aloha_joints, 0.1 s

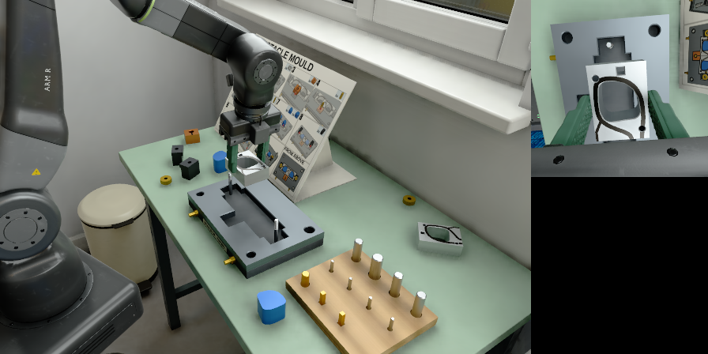R joints 19 27 95 12 58 -92, 454 -163 131, 7 16 -98, 92 -40 0, 58. Torso joints 355. Camera -166 -630 611, 69 47 -56, 56 -83 0
[0.334, 0.466, 1.656, 0.206, 1.018, -1.601, 0.52, 0.355]

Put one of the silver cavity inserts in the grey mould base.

[0.315, 0.471, 1.703, 0.213, 0.960, -1.591, 0.43, 0.355]
